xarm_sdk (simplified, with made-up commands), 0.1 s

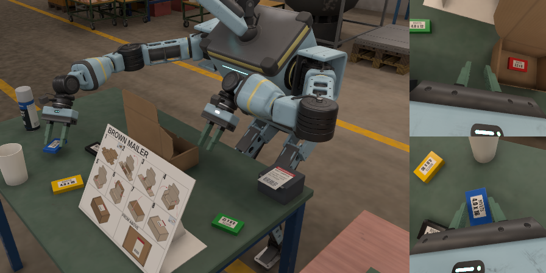R 778 -307 47, 51 34 -79, 57 -82 2, 46. L 468 130 109, 63 1 -78, 2 -100 0, 30. Base. Camera 1154 882 727, -58 -64 -50, -74 67 0
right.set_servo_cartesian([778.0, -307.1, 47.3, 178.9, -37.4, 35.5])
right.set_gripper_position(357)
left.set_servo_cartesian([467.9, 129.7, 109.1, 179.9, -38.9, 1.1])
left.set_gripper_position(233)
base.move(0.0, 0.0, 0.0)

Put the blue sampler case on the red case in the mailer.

right.set_servo_cartesian([746.9, -302.6, 54.2, 179.6, -37.8, 33.1])
right.set_gripper_position(282)
left.set_servo_cartesian([467.8, 129.5, 109.4, 179.9, -39.0, 1.1])
